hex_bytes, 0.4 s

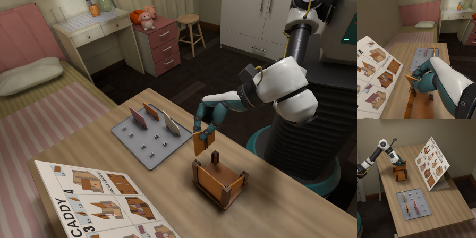R 13 390 329, -50 73 -46, -63 5 78, 1, tips 15 36 125, 24 51 126, 6 53 125, -10 41 62, -21 40 56. Base. Camera 601, -8 71 70, 99 11 0

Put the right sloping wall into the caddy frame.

7AA7EB8507E081082AFFF800800800800800800800800800800800800800800800800800800
